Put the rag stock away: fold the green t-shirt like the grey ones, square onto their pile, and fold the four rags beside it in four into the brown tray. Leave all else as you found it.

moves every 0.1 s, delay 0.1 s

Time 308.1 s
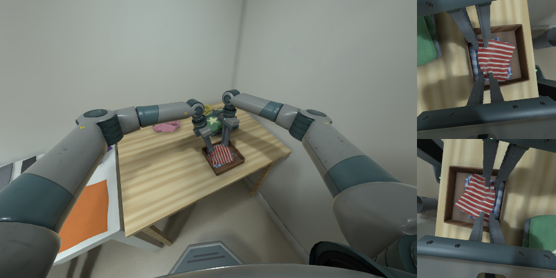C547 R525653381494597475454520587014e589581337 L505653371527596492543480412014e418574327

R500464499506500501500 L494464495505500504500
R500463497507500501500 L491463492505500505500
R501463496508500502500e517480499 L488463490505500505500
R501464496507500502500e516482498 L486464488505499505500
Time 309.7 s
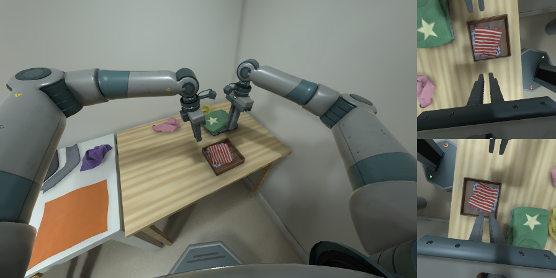C547 R529619378485599492455500589014e607565334 L490618358508600504546500411014e405544325

hold
L499499499
hold
B501499503
B506495513
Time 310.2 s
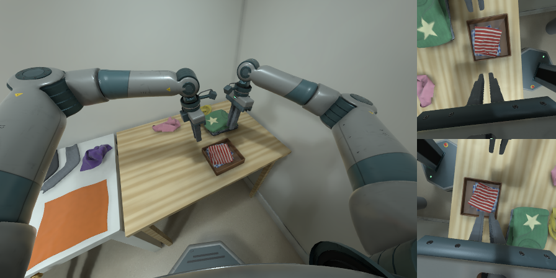C547 R529618378485599492454500589014e607565334 L490618358507600504546500411014e405544326

B512490528
B519485543
B525481555
B530477564
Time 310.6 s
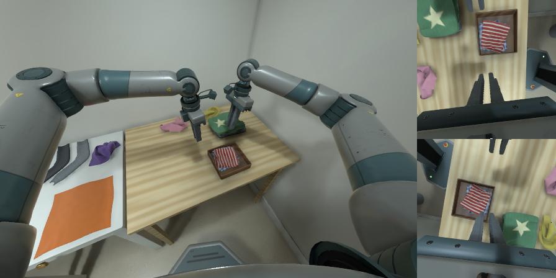C547 R529618379485599492454500589014e608565331 L490618359507600504546500411014e407544327

B533475571
B534475575
B534475575
B532476572
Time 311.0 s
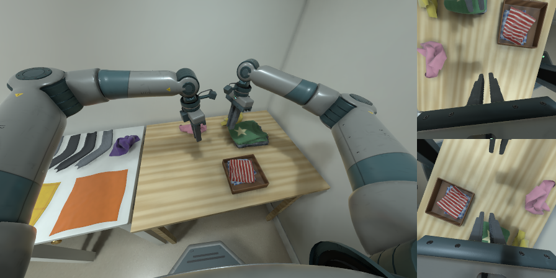C547 R529619378485598492454500589014e609565329 L489618358507600504546500411014e407544326

B530478567
B526481558
B520484546
B514488532
